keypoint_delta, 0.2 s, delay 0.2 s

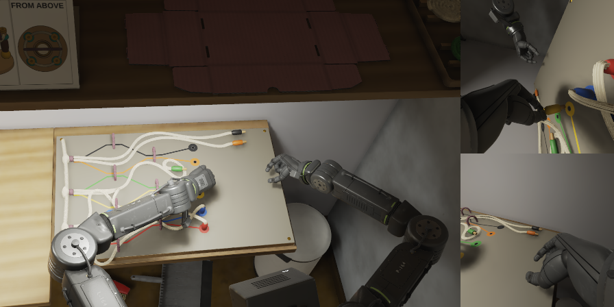R 304 1333 846, -57 82 -8, -15 0 99, 13, tips 13 21 104, 13 57 105, 5 36 62, -8 34 56, -18 33 50. L 99 1319 796, -13 81 57, -89 16 -44, 0, tips 13 -32 106, 14 -47 106, 5 -37 56, -9 -35 49, -18 -34 45. Base. Camera 1385, 12 82 56, 99 -14 0

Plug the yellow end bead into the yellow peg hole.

R500500500499500504501500495t500500500i500500500m500500500r500500500l500500500 L515512484485469532488475526t500488496i501511496m500500500r500500500l500500501 B500500500
